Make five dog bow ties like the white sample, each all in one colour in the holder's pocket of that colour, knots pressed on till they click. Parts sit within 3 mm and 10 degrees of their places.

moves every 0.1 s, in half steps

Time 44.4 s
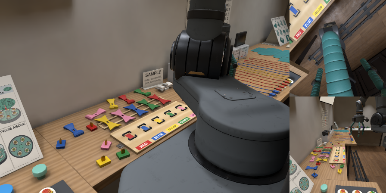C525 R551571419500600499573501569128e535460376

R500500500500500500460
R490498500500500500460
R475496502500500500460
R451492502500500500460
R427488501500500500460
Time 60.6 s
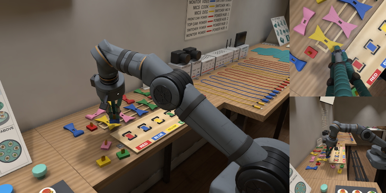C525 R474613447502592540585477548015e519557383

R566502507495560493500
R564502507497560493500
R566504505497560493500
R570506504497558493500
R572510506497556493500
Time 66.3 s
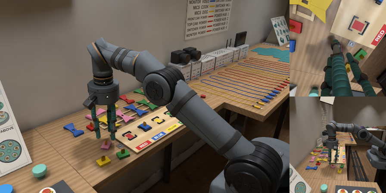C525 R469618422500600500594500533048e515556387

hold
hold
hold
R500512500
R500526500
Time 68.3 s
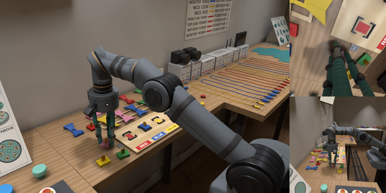C525 R468624423501600500594499533035e514560388

R530440526498492498500
R551456545497482495500
R568480563497472493500
R579494573497470493500
R582496577499470494500e529488544
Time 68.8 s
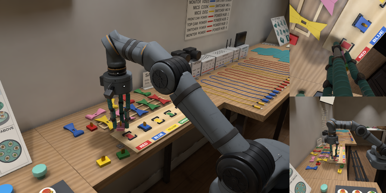C525 R483614436504600499586497550035e520551395

R582496577499470492500e527490543
R582498575497468491500e524492547
R582498575497468491500
R582496575499470494500
R582496575499470494500
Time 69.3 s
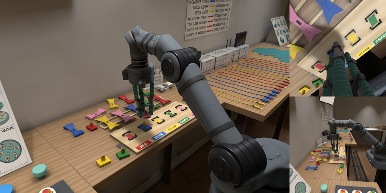C525 R505614456510599499568494573035e528548407

R582496577499470494500
R580496577497468491500
R580496575499468492500e524500549
R579500573499468494500e526506547
R577506570499470494500e526508547
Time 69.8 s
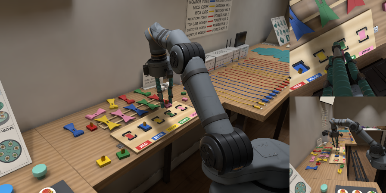C525 R527613476516599501544492590035e535547421

R572518567499474494500e525510545
R563528560499478494500e521516540
R547526545501484496500e518514527
R529518529500490498500e511514518
R514510513
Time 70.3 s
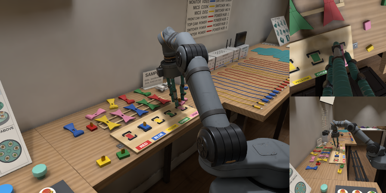C525 R542618490520598502526492596035e540551431

R504502503502498500500
hold
hold
R506506503498500498500
R509512506
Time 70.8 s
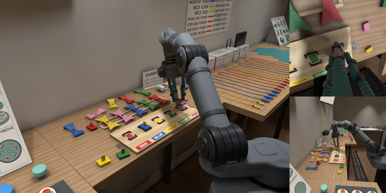C525 R542619491520598503525492596035e541551431

R507518505
R504520503
R498514500
R492508501
R494506501499500508500
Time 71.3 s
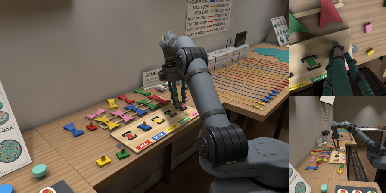C525 R543623492521598503525492596035e541553432

R498506500495500515500
R500506500496500522500
R502504500497500520500
R502502498499500516500
R504502501498500512500
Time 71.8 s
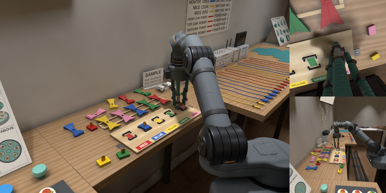C525 R543624492504600500526499597035e547552433

R502502500499500508500
R502500500
hold
hold
hold
hold
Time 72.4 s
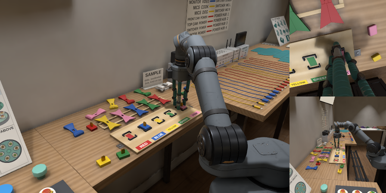C525 R544624492501600500526500597035e548552433

R500500500500500500510
hold
hold
hold
R500492500
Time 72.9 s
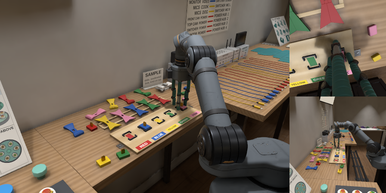C525 R544624492501600500526500597046e548552433

R500478500
R495458493
R485440481500498500500
R472444465500490500500
R460468450500476500500
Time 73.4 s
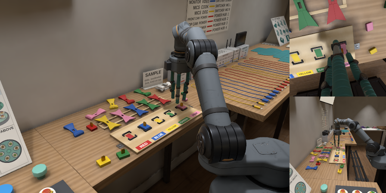C525 R541613488501600500523500597046e547545430

R450490437498468500500e477488443
R440498427498464500500
R435502420500464500500
R433502417500466500500
R434500415498466500500
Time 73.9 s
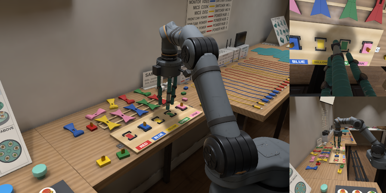C525 R525612468500600500491500600046e541541412

R433500417498464500500
R433502417500464500500e482494438
R433500417500466500500
R433500417498466500500
R433500419498466500500
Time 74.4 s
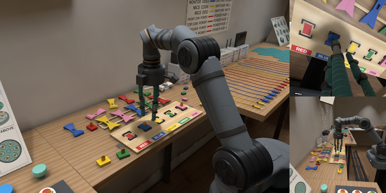C525 R507612446501600500459500591046e536538395

R433502417500464500500
R433500417500464500500
R433500417500466500500
R433502419498466502500e479508460
R435502418498464502500
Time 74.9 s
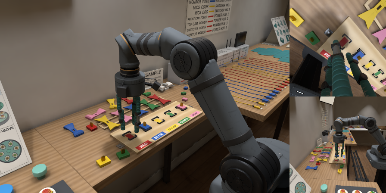C525 R489612424501600500432500573046e531537382

R435500418500464500500
R438502424500466500500
R445508432500468502500
R450514438500472502500
R448520436498476502500
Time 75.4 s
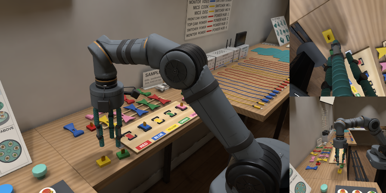C525 R473614404501600501413500549046e524539374

R453522445498480502500e475520479
R468520462500486502500e483520483
R483512479500492502500
hold
R498500500
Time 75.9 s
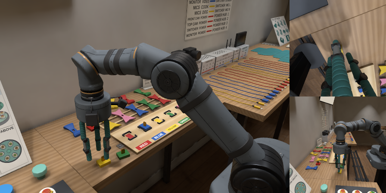C525 R465618395500600500408500539046e519543370

R500500500500500500500
hold
R500500500
R502506502
R502518502
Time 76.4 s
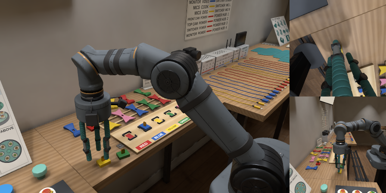C525 R466619395500600500408500539046e519543370

R502530500
R502538498
R502534500
R500524500
R500514500500502500486
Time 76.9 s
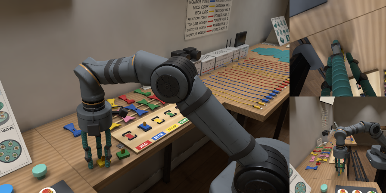C525 R466627395500600500408500539046e519545370

hold
R498500500
hold
hold
hold
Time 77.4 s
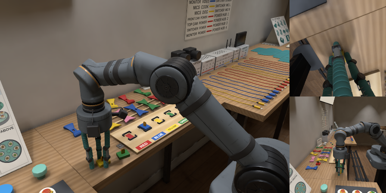C525 R466627395500600500408500539036e519546370

R500500500500500500495
hold
hold
R500486500
R502468502
R512454514502506498500
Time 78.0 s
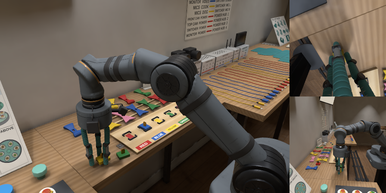C525 R466623396500600500408500540035e519544370

R521452530502516498500
R537464553503532496500
R552482574503546494500e519496530
R559490583505552495500
R560492586507554495500
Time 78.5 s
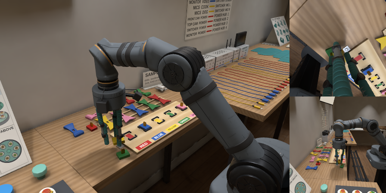C525 R478616413504600503429500570035e523541376

R560492586507554493500
R560492586505552493500
R560492586505552493500e508504546
R560492586507552495500e508508548
R560492586507552495500e505510554
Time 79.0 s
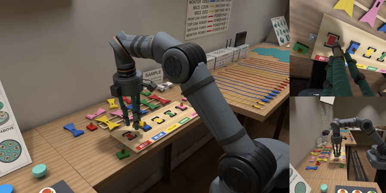C525 R494614436511599505471498596035e527541388

R558494585505552495500e504512558
R557500581505552495500
R554508574507548495500
R549518567507542495500
R544524562505536495500
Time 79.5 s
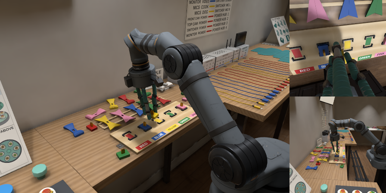C525 R509616456518598503515494599035e528544403

R532524548505526497500
R521518532502516498500
R510508514502508500500
hold
hold
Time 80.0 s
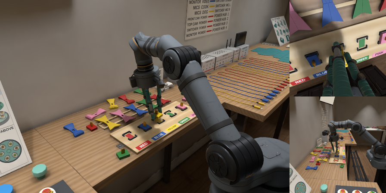C525 R513619462519598503526492596035e529547409

hold
R506504503500500498500
R509510506500502498500
R509518506
R505520505
